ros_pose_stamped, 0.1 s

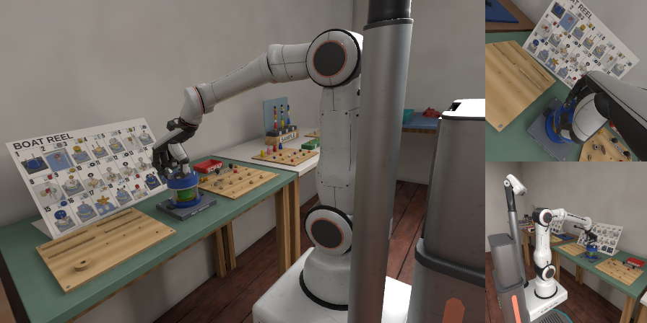R 596 87 117, 0 0 -100, 97 23 0, 12, tips 25 44 154, 25 93 157, 9 62 105, -14 57 94, -31 56 84. Base. Camera -160 533 426, 66 -69 -30, -74 -67 -8
pose: {position: {x: 0.5959, y: 0.0865, z: 0.1174}, orientation: {x: -0.620, y: -0.785, z: -0.001, w: 0.001}}
gripper: {position: 0.0118}
thumb: {thumb_x: 0.0247, thumb_y: 0.0444, thumb_z: 0.1540}
index: {index_x: 0.0247, index_y: 0.0933, index_z: 0.1575}
middle: {middle_x: 0.0090, middle_y: 0.0617, middle_z: 0.1050}
ring: {ring_x: -0.0139, ring_y: 0.0570, ring_z: 0.0939}
little: {little_x: -0.0306, little_y: 0.0555, little_z: 0.0841}
base: {forward: 0.0000, left: 0.0000, turn_left: 0.000}

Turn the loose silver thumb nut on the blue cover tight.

pose: {position: {x: 0.5953, y: 0.0843, z: 0.1167}, orientation: {x: -0.622, y: -0.783, z: -0.001, w: 0.002}}
gripper: {position: 0.0096}
thumb: {thumb_x: 0.0247, thumb_y: 0.0434, thumb_z: 0.1550}
index: {index_x: 0.0247, index_y: 0.0873, index_z: 0.1565}
middle: {middle_x: 0.0090, middle_y: 0.0617, middle_z: 0.1051}
ring: {ring_x: -0.0140, ring_y: 0.0569, ring_z: 0.0940}
little: {little_x: -0.0303, little_y: 0.0556, little_z: 0.0842}
base: {forward: 0.0000, left: -0.0003, turn_left: -0.001}
